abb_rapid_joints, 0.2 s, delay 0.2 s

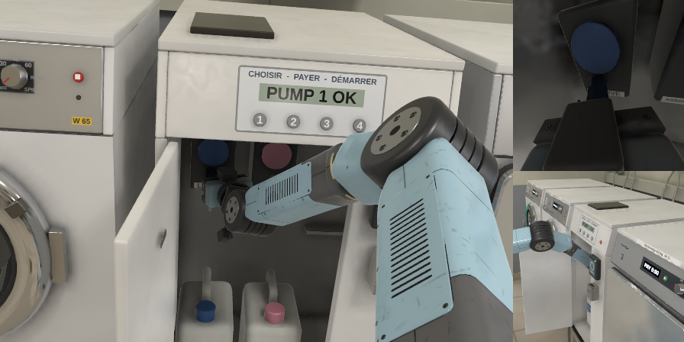R joints 109 75 41 71 -32 -34 -17, 267 -1011 829, 34 -93 -9, -94 -35 0, 0. Camera 272 66 1305, -9 -92 -39, -99 6 8
MoveAbsJ [109.0,74.9,40.5,70.7,-31.5,-33.8,-16.6], vmax, fine, tool0;
g_MoveTo 0.0;

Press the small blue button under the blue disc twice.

MoveAbsJ [110.2,72.4,38.8,77.1,-26.1,-39.2,-19.6], vmax, fine, tool0;
